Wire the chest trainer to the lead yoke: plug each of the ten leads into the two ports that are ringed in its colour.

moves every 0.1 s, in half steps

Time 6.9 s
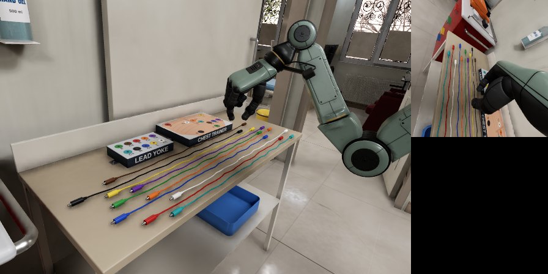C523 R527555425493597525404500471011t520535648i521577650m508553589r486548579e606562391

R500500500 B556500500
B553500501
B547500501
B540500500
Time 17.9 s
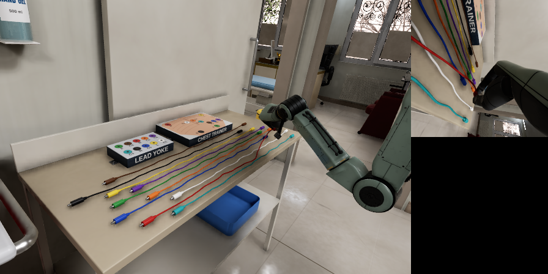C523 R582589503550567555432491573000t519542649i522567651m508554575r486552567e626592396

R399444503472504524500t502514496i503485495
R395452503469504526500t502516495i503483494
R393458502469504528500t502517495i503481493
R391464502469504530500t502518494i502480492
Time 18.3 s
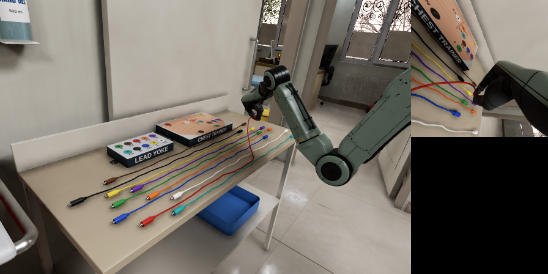C523 R558579503536586536436495577000t519543649i522567651m508554575r486552567e606585415

R390466504471504530500
R390470504471504530500t503518494
R390474504470504532500
R388480503470504532500
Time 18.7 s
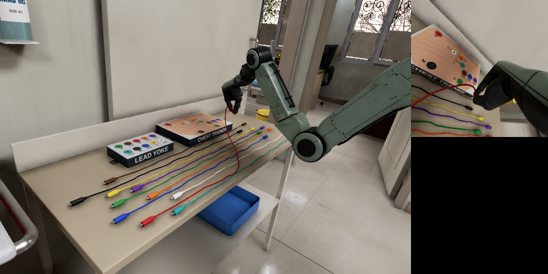C523 R532573502516598514439499579000t518543649i522567651m508554575r486552567e591574429

R388484505470506532500
R388488505472508535500
R388494503472508535500
R389502501472508535500
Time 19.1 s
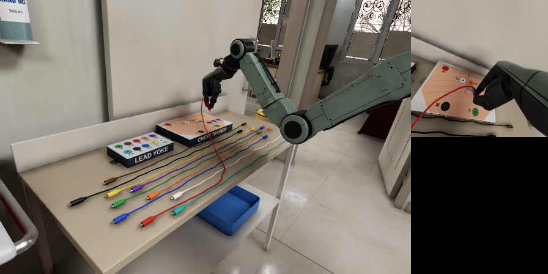C523 R506570502493599491443504582000t518543649i522567651m508554575r486552567e581564438

R388510503473508537500
R392526504473510539500
R401544504473510539500
R427552504478510532500
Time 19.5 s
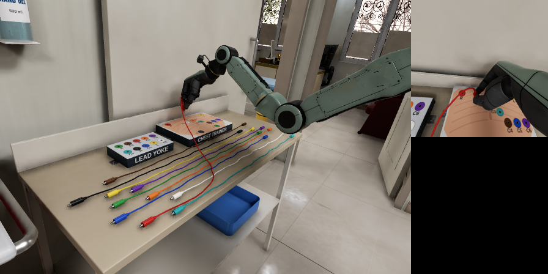C523 R481575501467590471447508584000t518543649i522567651m508554575r486552567e577558441

R458550503486508524500
R481544502493506515500
R493534503496504509500
R498520502t503516495i503483494
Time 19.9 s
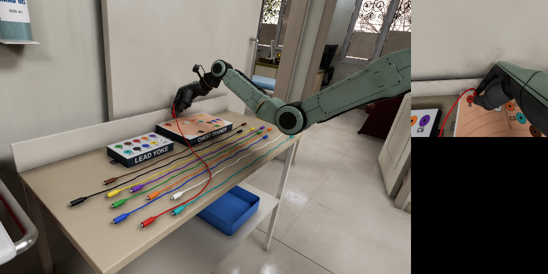C523 R474583501457583465449509586000t518543649i522567651m508554575r486552567e578560441

Rt502511497i502488496
Rt502509498i501491497
Ri502490497
Rt502509497
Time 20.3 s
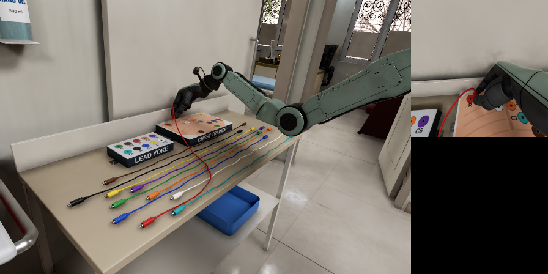C523 R474584502455582465449509586000t519542649i522567651m508554575r486552567e579560440

hold
hold
R491502494
R478506487502500500500
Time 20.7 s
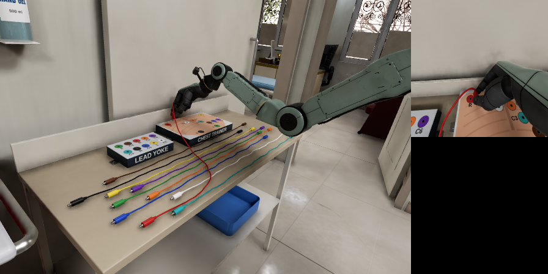C523 R473585501455582465449509586000t519542649i522567651m508554575r486552567e578560440

R476508486
R484508490
R491508494
R497508497
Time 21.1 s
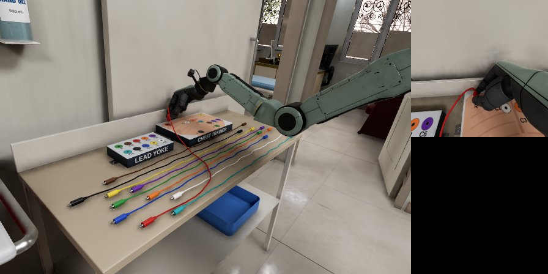C523 R469587499455583466449508586000t519542649i522567651m508554575r486552567e576560439

R498510500
R500510500
R500510500
R500512500
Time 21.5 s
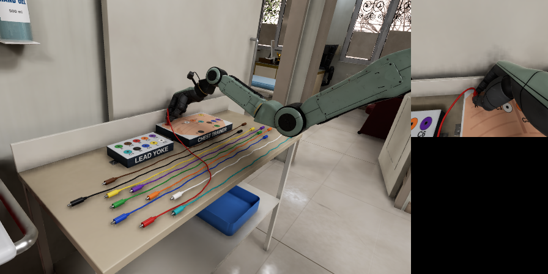C523 R469589499455583466449508586000t519542649i522567651m508554575r486552567e577560438

R500508500
Rt502511497i501489496m500500501
Rt503513496i502487495
Rt503515496i502485495
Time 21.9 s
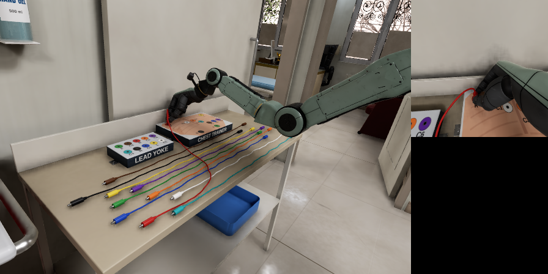C523 R469589499455582466450508586000t519542649i522567651m508554576r486552567e577560438

Rt503517495i503483494
R502506500t503522492i503478491
R502510500
R500512500i504478491
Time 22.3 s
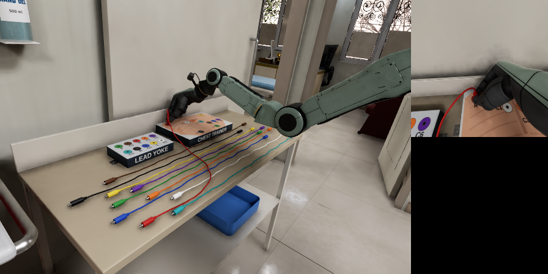C523 R469590499455582466450507586000t519543649i522567651m508554576r486552567e577560438

R500514498
R500514498
hold
hold
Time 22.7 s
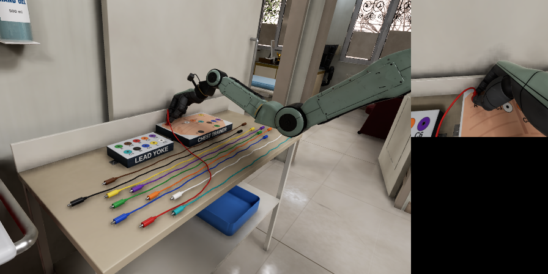C523 R469590499454582466450507586000t519543649i522566651m508554576r486552567e577560438

R500506498t501513496i502487495
R500502498t500502499i500498499
R498500498t500499500i500501500
hold
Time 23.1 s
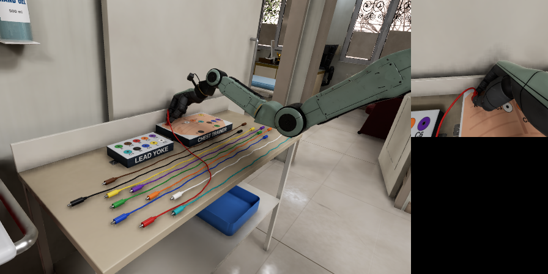C523 R469590499455582466450508586001t519541649i522568651m508554576r486552567e577560438

R499498496503498503500t500499500
R497496495509500506500i500501500
R495494495511500507500t501496500i500503500
R495492495509500504500t501494500i499507499m500501504r500498505
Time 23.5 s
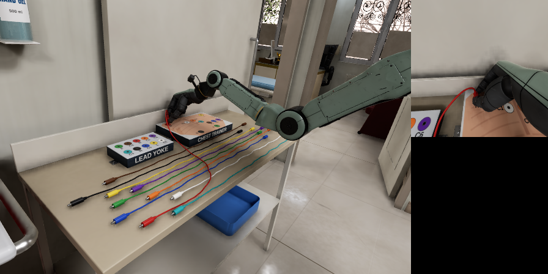C523 R468589498452583470449502586004t519539649i522570651m508554576r486552567e578562436

Rm500499508r500499506
Rt500499500i499503500m500499505r500499506
Rt500502500m500499507r500499506
Rt500503500i500499500m500498505r500499505
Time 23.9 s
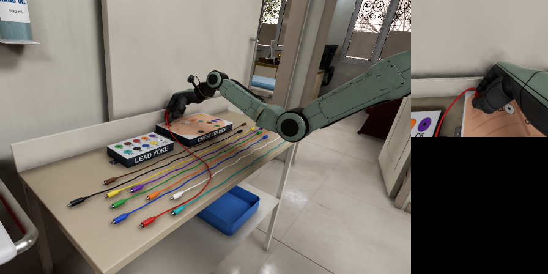C523 R468589498452583472449500586009t520536649i521575651m508553584r486550575e578563436

Ri501497500m500500506r500498505
Rt500505500i501494500
R502500500t500505500i501494500
Rt500505500i501493500
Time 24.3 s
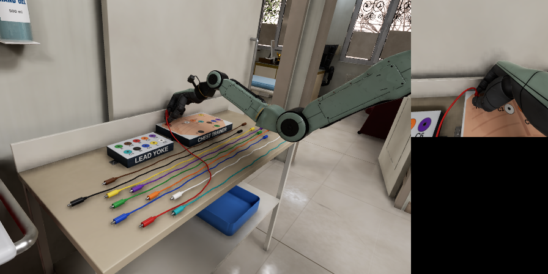C523 R468589498452583472449500586003t520539649i522571651m508553589r486548579e578563436

Rt500501500i500496500
Rt501514495i502485494m500500498r500500499
Rt503527489i505473487m500499496r500500496
Rt504538483i507465481
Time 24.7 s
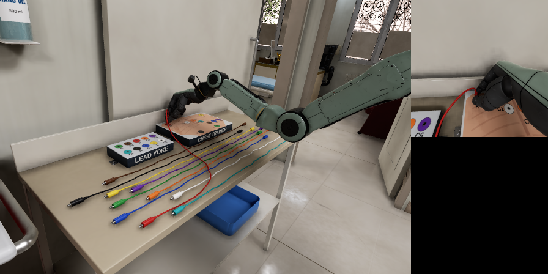C523 R468589498452583472449500586000t520541649i522567650m508553588r486548579e578563436

Rm500500496r500500496
Ri507465482m500500496r500500497
Rm500500496r500501497
Rm500500496r500501497
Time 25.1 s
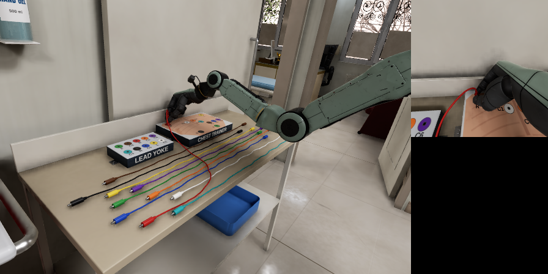C523 R468589498452583472449500586000t519543648i522567650m508552582r486548573e578563436

R500500500
R500502500m500500496r500501497
R500504500
hold
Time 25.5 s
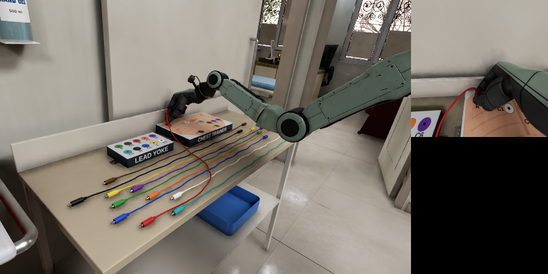C523 R468589498451583472449499586000t519543648i522567650m508552578r486550570e578563436

Rt505536483m500501498r500501498
hold
hold
R502510500
R502516500
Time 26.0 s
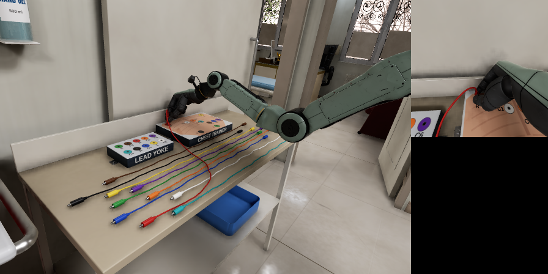C523 R468589498451583472449499586000t520543648i522568650m508553576r486551568e578563435

R502520500
R502524500
hold
hold
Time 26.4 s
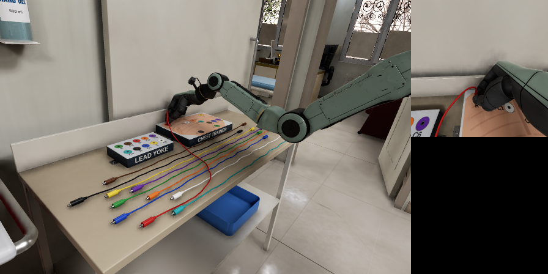C523 R469590498451583472449499586000t520543648i522568650m508553576r486551568e579564435

Rt505535484i507464481r500501500
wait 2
R502518498
R504520499
R503520497
R501522496
hold
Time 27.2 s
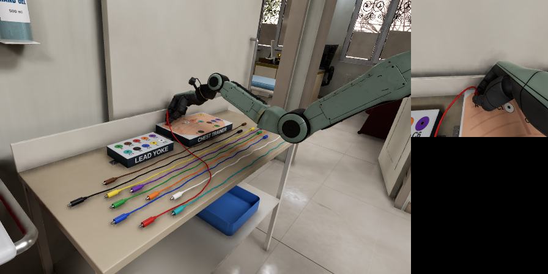C523 R469590499450582472449498586000t521543648i522568650m508553576r486552568e579564435

hold
R501524496498500498500
hold
hold
R501512496t501518494i503481493
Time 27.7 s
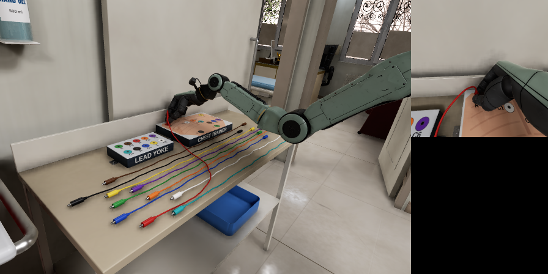C523 R469590499450582472449498586000t521543648i522568650m508553576r486552568e579564435

R501504496t499500500i500499500
R501504496t500499500i500500499
R502504498i500500499
R506498499t501499500
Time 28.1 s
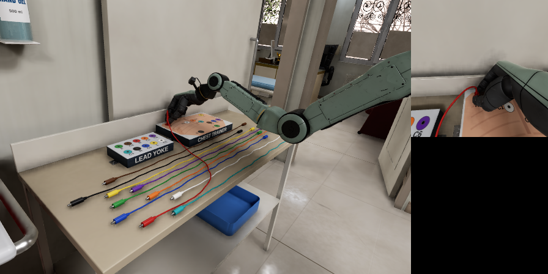C523 R469590498451583472449499586001t520542648i522571651m508553576r486552568e579564435

R510488502i500499500
R517478508t500495500i500503500m500500501r500500501
R526470510i499505499m500498504r500498505
R546460515503498497500t499497500i499504499m500499508r500497508
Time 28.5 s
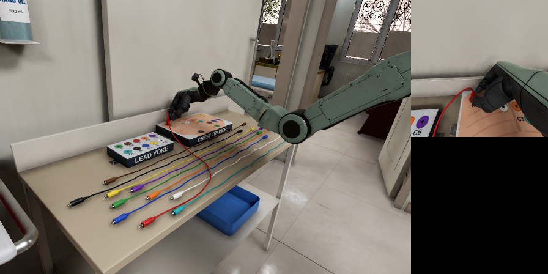C523 R472587499451583472449499586005t521539648i522573650m508553577r486552568e581565436

R565454521503498495500m500500506r500497508
R589454524504500493500m500500503r500499506
R607456525505498489500m500500503r500500504
R618464523505498487500
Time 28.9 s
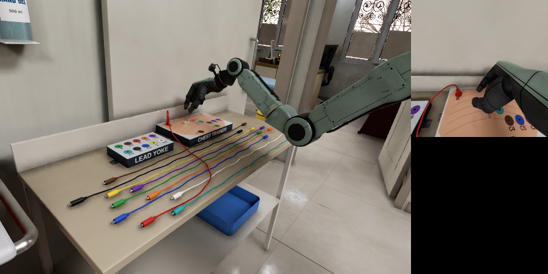C523 R492576505456586475449499586008t520537648i521576650m508552584r486548578e588568438

R620470521507498487500m500500503
R620474521507496485500m499500503
R620474521508496483500
R620474521508498483500m500501503
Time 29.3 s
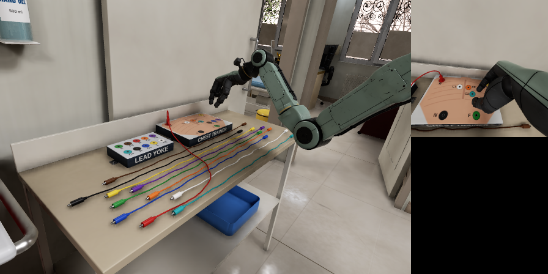C523 R515571509464591480448498585008t520537648i521576650m508552587r486549579e597571440

R620478521508498483500
R616498521508498481500
R605524518508498481500
R568544509507498485500
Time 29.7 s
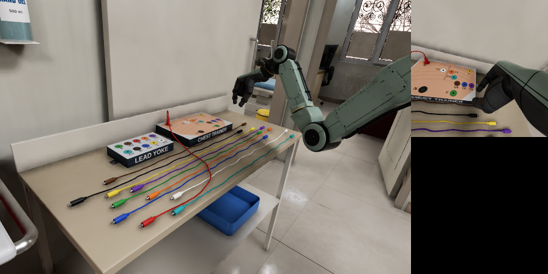C523 R545570514477596487447499585008t520537648i521576650m508553590r486549579e606574441

R530550503505498489500
R508544500
R500530500501500496500
R500516500
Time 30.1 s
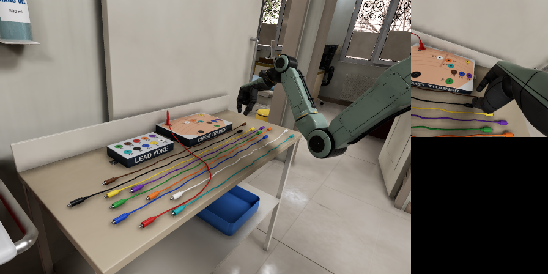C523 R549579514482598489446500584008t520537648i521576650m508553590r486549579e609577437

hold
hold
Ri500500501
Rt499494502i499507502
Rt499480503i498523503
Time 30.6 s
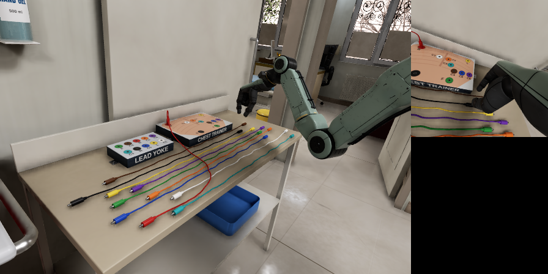C523 R549580514483598489446500584014t519533649i520581651m508553590r486549579e609577437

Rt500463502i499538500
Rt501459498i500539497
Rt501470496
hold
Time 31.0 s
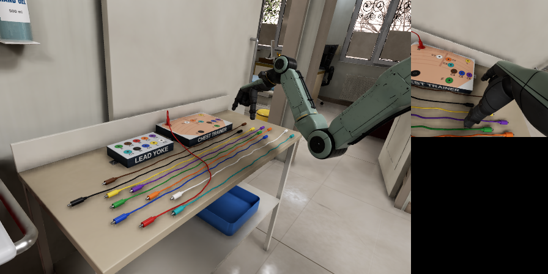C523 R549580514482598489446500584079t520490648i520623649m508553590r486549579e609577437

Ri500503499
hold
Rt500505501i500498501
Rt500509501i500494501
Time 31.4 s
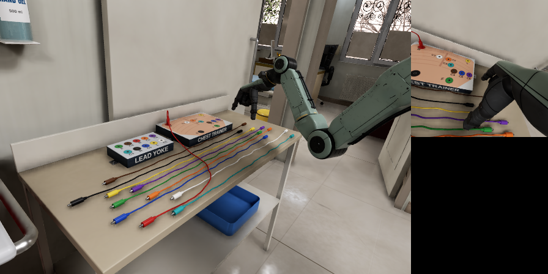C523 R549580514482598489446500584078t520490648i520622649m508553590r486549579e609577437

Rt500511501i500491501
Rt500510500i500491500
Rt499510500i500491500
Rt499511500i500490500
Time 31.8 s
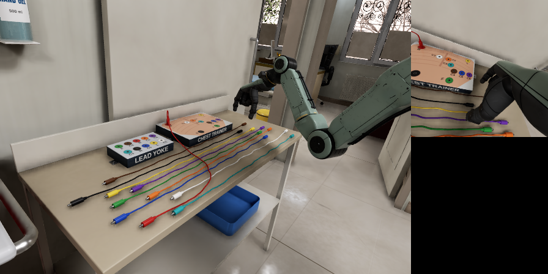C523 R549580514482598489446500584058t520504649i520610650m508553590r486549579e609577437

Rt500509498i500490499
Rt501510492i500490493
Rt502511484i501490487
Rt502510483i502491484
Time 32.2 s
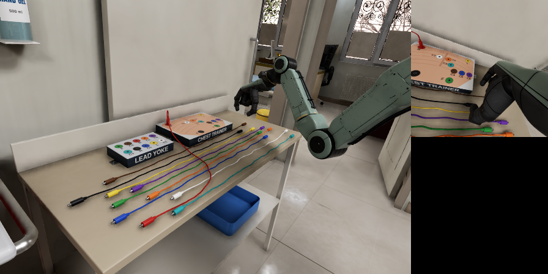C523 R549580514482598489446500584038t521517640i520596642m508553590r486549579e609577437

Rt501507488i502491488
Rt501507495i502491494
Rt500509498i501491498
Rt500509500i501490500
